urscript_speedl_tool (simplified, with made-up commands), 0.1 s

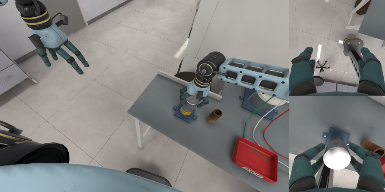R 219 500 321, 0 100 0, 98 0 -19, 56, tips 19 -36 131, 19 36 131, -19 36 131, -19 -36 131. L -276 300 352, 0 100 0, 96 0 -29, 112, tips 19 66 131, 19 -66 131, -19 -66 131, -19 66 131. Base. Camera 616, 0 82 58, 100 0 0

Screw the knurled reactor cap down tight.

right: speedl(in_tool([0.000, 0.000, 0.000, 0.00, 0.00, 0.00]), a=5)
right: rq_move(128)
right: set_thumb([0.000, 0.000, 0.000])
right: set_index([0.000, 0.000, 0.000])
right: set_middle([0.000, 0.000, 0.000])
right: set_ring([0.000, 0.000, 0.000])
left: speedl(in_tool([0.000, 0.000, 0.000, 0.00, 0.00, 0.00]), a=5)
left: rq_move(0)
left: set_thumb([0.000, 0.000, 0.000])
left: set_index([0.000, 0.000, 0.000])
left: set_middle([0.000, 0.000, 0.000])
left: set_ring([0.000, 0.000, 0.000])
set_base([0.000, 0.000, 0.00])
